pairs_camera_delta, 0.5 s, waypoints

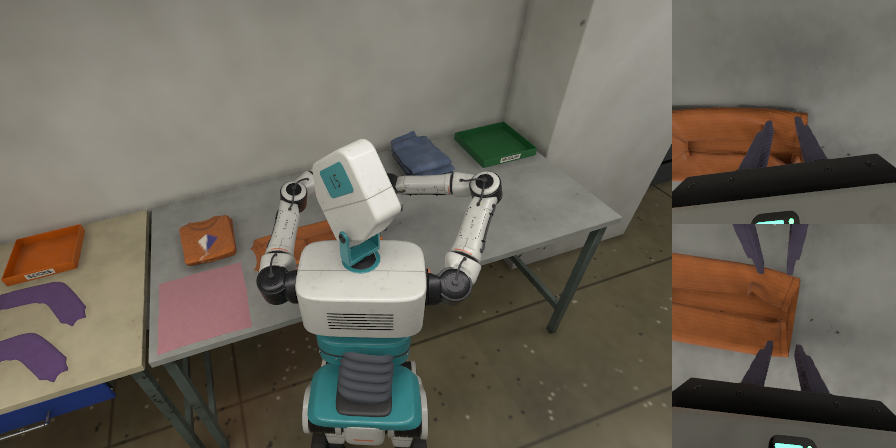R 159 16 1572, -5 55 83, 95 -23 21, 40. L 79 -70 1666, 2 71 71, 91 -31 28, 40. Base. Camera 1936, -8 -74 -67

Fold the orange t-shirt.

R: position x=+0 y=+3 z=+5 rotation rx=+0.1 ry=-0.4 rz=+0.4 grip=+1 | L: position x=+37 y=+8 z=+9 rotation rx=+1.0 ry=+3.7 rz=+5.9 | base forward=+0 left=+0 turn_left=+0.0
